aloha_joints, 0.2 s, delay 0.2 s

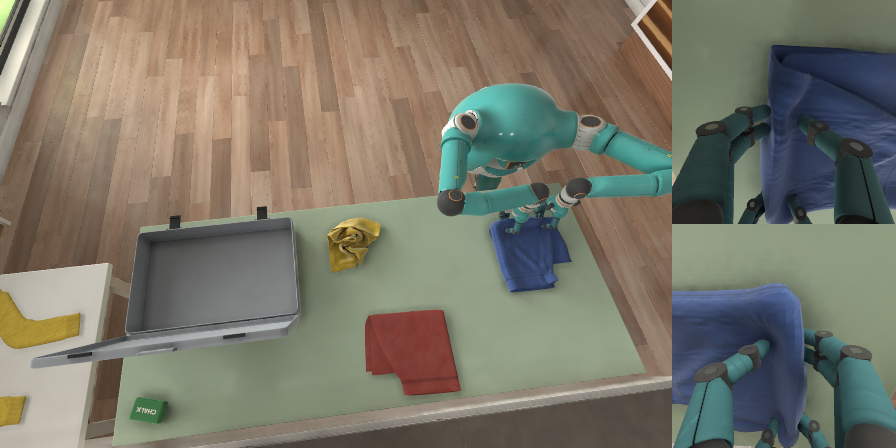R joints 117 44 -74 123 90 -89 -84, 376 -9 43, 5 1 -100, -99 -15 -5, 29, tips 0 -24 146, 12 22 147, -12 23 147. L joints 132 70 -95 141 -86 74 106, 354 138 42, 6 2 -100, 99 16 6, 29, tips 0 24 146, 12 -22 147, -12 -23 147. Torso joints 342. Base. Camera 953 -679 1269, -42 -1 -91, -3 100 0
[2.296, 1.226, -1.663, 2.458, -1.506, 1.284, 1.852, 0.23, 0.000, 0.024, 0.146, 0.012, -0.022, 0.147, -0.012, -0.023, 0.147, 2.046, 0.771, -1.293, 2.143, 1.578, -1.556, -1.465, 0.23, 0.000, -0.024, 0.146, 0.012, 0.022, 0.147, -0.012, 0.023, 0.147, 0.342, 0.000, 0.000, 0.000]

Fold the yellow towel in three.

[2.327, 1.231, -1.680, 2.451, -1.465, 1.272, 1.832, 0.34, 0.000, 0.033, 0.146, 0.012, -0.031, 0.147, -0.012, -0.031, 0.147, 2.049, 0.772, -1.282, 2.135, 1.608, -1.561, -1.480, 0.35, 0.000, -0.032, 0.146, 0.012, 0.031, 0.147, -0.012, 0.031, 0.147, 0.340, 0.000, 0.000, 0.000]
